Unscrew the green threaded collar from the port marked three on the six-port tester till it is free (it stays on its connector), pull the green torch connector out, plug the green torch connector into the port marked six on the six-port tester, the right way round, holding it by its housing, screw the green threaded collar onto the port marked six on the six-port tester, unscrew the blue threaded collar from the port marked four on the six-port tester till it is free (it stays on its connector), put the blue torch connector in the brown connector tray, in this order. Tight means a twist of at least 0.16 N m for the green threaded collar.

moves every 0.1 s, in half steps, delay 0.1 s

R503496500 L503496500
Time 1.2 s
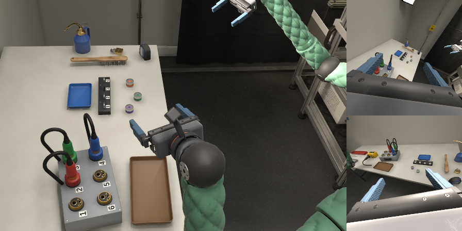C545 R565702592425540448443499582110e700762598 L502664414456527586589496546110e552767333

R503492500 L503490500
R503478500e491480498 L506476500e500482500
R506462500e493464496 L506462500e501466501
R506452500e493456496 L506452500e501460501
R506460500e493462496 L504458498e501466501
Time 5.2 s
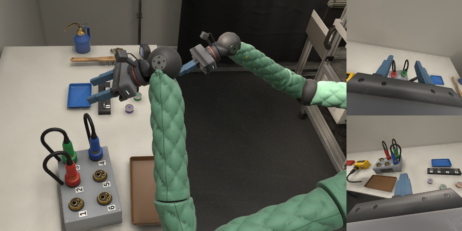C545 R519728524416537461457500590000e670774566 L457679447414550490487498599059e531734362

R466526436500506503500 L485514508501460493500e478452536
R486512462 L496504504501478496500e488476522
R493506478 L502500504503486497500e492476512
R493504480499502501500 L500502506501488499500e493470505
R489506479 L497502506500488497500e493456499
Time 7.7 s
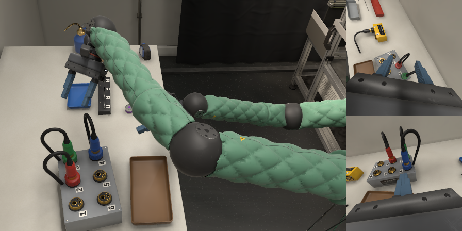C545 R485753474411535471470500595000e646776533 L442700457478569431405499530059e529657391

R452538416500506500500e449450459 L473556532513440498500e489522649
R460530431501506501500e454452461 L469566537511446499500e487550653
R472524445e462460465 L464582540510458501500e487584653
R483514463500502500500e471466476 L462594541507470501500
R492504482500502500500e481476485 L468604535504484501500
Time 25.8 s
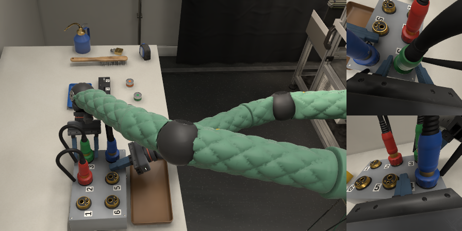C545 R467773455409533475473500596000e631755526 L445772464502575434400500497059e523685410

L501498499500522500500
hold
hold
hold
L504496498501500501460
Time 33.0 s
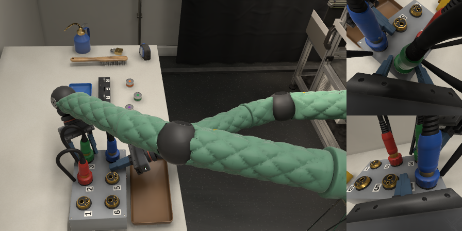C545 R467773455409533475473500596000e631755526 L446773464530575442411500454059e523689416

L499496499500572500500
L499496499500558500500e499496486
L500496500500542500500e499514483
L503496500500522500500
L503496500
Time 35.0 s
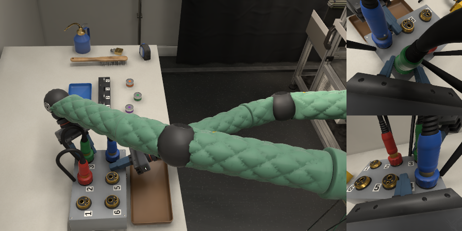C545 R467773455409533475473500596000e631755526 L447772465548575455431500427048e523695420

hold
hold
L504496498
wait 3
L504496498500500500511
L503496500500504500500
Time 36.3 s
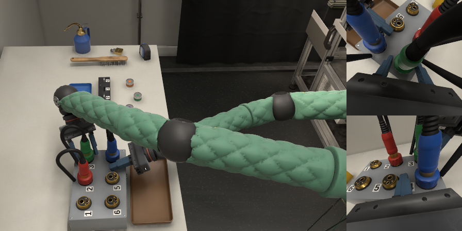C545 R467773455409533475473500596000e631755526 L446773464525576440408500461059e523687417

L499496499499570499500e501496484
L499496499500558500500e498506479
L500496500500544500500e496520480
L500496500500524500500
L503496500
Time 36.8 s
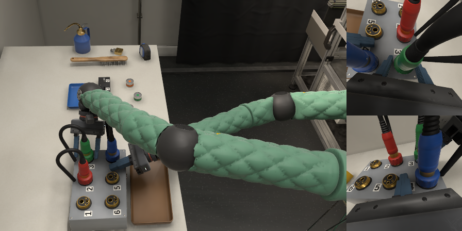C545 R467773455409533475473500596000e631755526 L445773464495575435400500507059e522685407

hold
hold
L503496500500500500460
L504496498500496500460
L504496498500480500460
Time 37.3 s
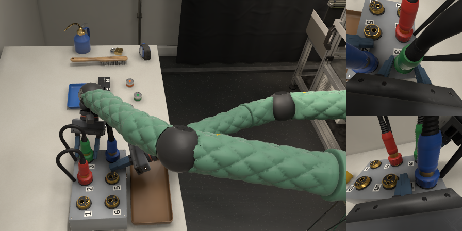C545 R467773455409533475473500596000e631755526 L445772464496575434400500506049e522685407

L504496498500460500490
L507496498500440500490
L508496500501428501490
L508496500500426500500
L508496500500428500500
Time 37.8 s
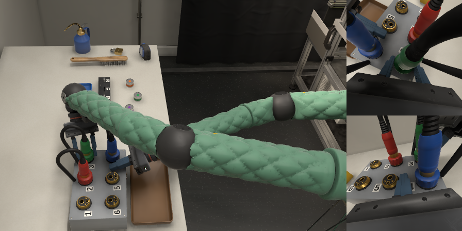C545 R467773455409533475473500596000e631755526 L446772465531575442412500453049e522694416

L508496500500442500500
Re489490485 L507496498500458500500e507534561
L506496497500476500500e509516565
hold
L504496498
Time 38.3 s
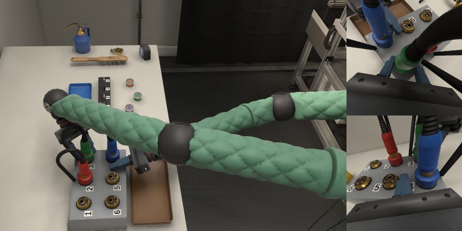C545 R467773455409533475473500596000e631756526 L447772465548575455432500427049e523695421

hold
L504496498500500500510
hold
hold
hold
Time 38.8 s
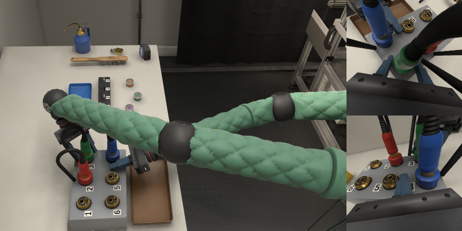C545 R467773455409533475473500596000e630756526 L446772465548575455432500427059e523695421

hold
L506496497500514503500
L504496496500534503500
L501494496500556500500
L500494497500572500500e499490507
L498496496500576500500
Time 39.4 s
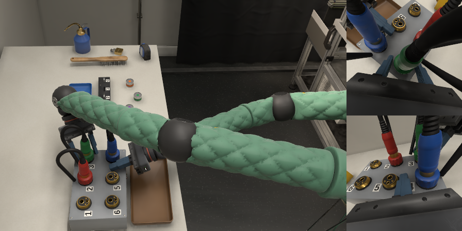C545 R467773455409533475473500596000e631756526 L446772465528576441409500458059e523688417

L498496496500572500500e498496479
L499496499499560501500
L500496500499546501500
L501494501500526500500
hold
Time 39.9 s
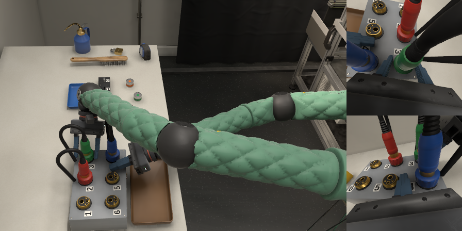C545 R467773455409533475473500596000e631755526 L445772464496575434400500506059e523683408

L503496500500502500500
hold
L504496498500500500460
L504496498500500500460
L503496500500498500460
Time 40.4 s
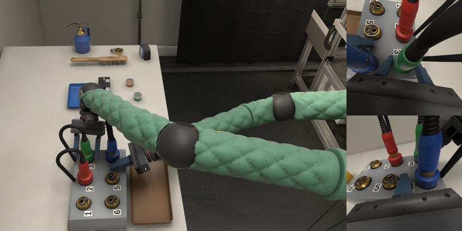C545 R467773455409533475473500596000e631755526 L445772464496575434400500507049e523683408

L503496500500484500490
L506496500500464500490
L506496500500444500490
L507496501500430500500
L507496501501424501500
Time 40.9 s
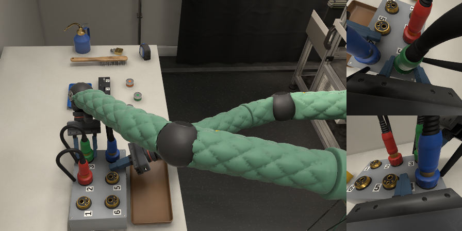C545 R467773455409533475473500596000e631755526 L446772464521575437405500469049e523689414

L507496501501426501500
L507496501500438500500
L506496500500454500500e507550555
Re491490486 L506496500500474500500e507530558
L504496498500490500500
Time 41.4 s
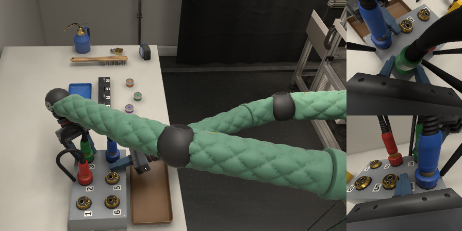C545 R467773455409533475473500596000e631755526 L447772465548575454431500428049e523695420

hold
hold
L504496498500500500510
L504496498500502500500
L501496499501518501500e504524528
L501494499501540501500
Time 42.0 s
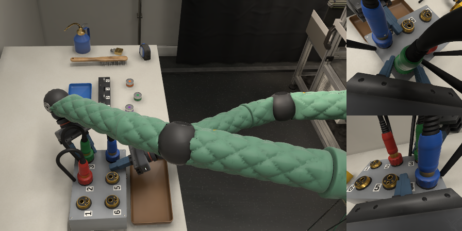C545 R467773455409533475473500596000e631755526 L447772465547575454430500429059e523695420

L501494496500560500500
L501494496500572500500
L500494497500574500500
L499494499500570500500e501490482
L499496499499556501500e498508479
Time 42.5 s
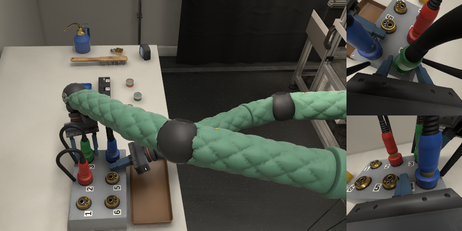C545 R467773455409533475473500596000e631756526 L446772464513576436402500481059e523685412

L500498497499542501500
L501496499500522500500
hold
hold
L504496501500500500500
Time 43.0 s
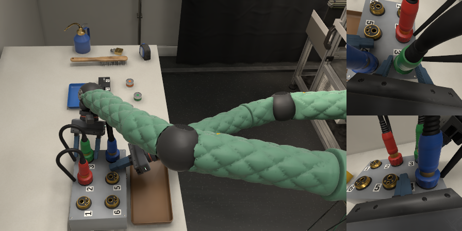C545 R467773455409533475473500596000e631755526 L445772464496575435400500506059e523684407

L503496500500500500460
L503496500500500500460
L504496498500496500460
L504496498501480501490
L506496500501460501490
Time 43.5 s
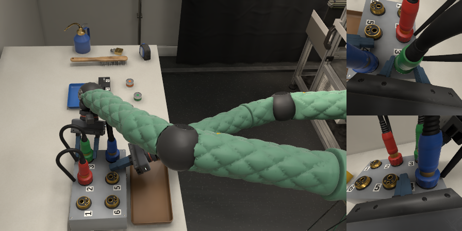C545 R467773455409533475473500596000e631755526 L445772464498576434400500504048e523685408

L506496500500442500490
L507496501499428501500
L508496500499424501500
L508496500500428500500
L507496498500442500500
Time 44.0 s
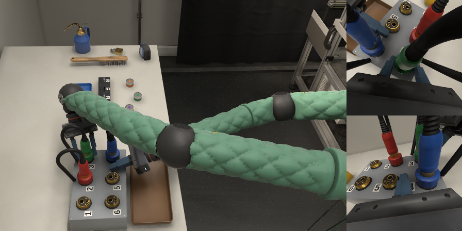C545 R467773455409533475473500596000e631755526 L446772465535576445415500447048e522695417

Re491492486 L507496498500460500500e507538561
R504504498 L504496498500478500500
L504496498
hold
hold
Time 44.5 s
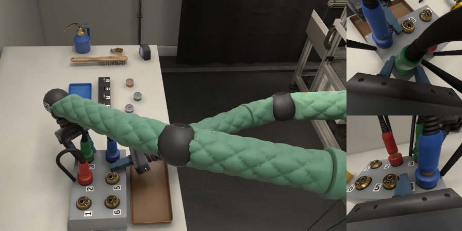C545 R467773455409533475473500596000e631756525 L447772465548575455431500428048e523696420

L504496498500500500511
L504496498500502500500
L503496497499518501500
L503496497499540501500
L503494497500560500500
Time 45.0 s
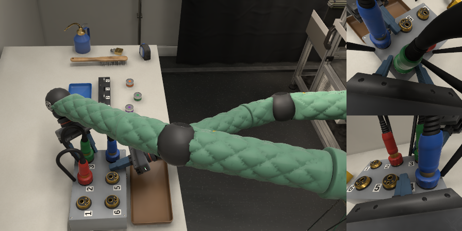C545 R467773455409533475473500596000e631756526 L446772465541575448422500438059e523694419

L500494497500572500500
L498494496500574500500
L499496499500570500500
L500496497500558500500e498500482
L500496500500544500500
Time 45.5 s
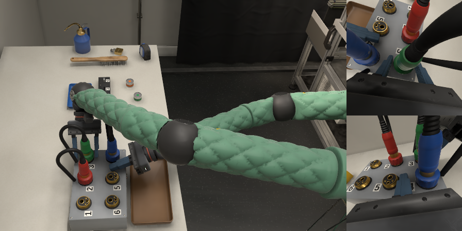C545 R467773455409533475473500596000e631756525 L445772464502575434400500497059e523684410

L501496499500524500500e497518500
hold
hold
L504496501
hold
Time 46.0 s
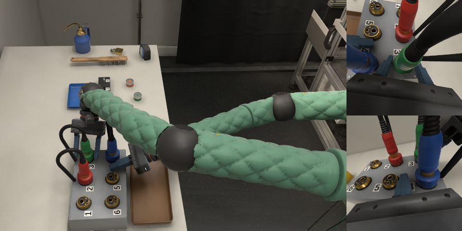C545 R467773455409533475473500596000e631755526 L445772464495575434400500507059e523684407

hold
L501494499501500501460
L501494499501496501460
L504494498500480500460
L506496500500460500500
L507496501500440500490
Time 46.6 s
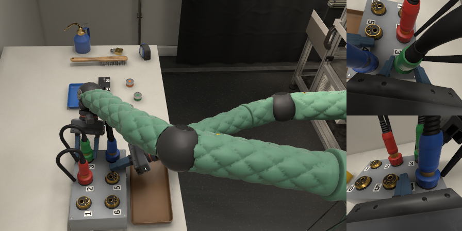C545 R467773455409533475473500596000e631755525 L445772464502576435400500497049e522686409

L507496501500428500490
L507496501500424500490
L507496501500426500500
L507496501500442500500
Re491492486 L506496500500458500500e507534563
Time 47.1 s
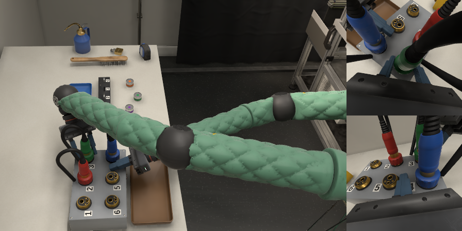C545 R467773455409533475473500596000e631756525 L447772465541575449422500437049e522697417

L504496498500478500500e506518565
hold
hold
hold
L504496498500500500500
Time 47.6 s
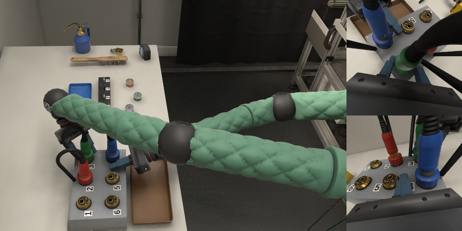C545 R467773455409533475473500596000e631755525 L447772465548575455431500427049e523695420

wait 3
L504496498500500500510
L504496498500502500500
L501496499500518500500
L500496497500540500500
L503496497501560501500
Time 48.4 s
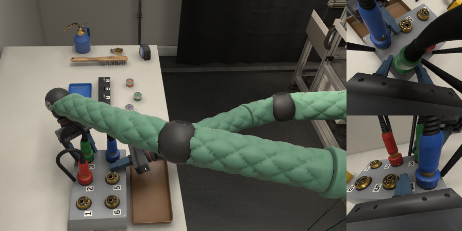C545 R467773455409533475473500596000e631756525 L446772465541575449422500438059e523692420

L501494496501572501500
L500494494499574501500e500484492
L497496497499572501500e498494485
L499496499500558500500e498506479
L500496500500542500500e498522479
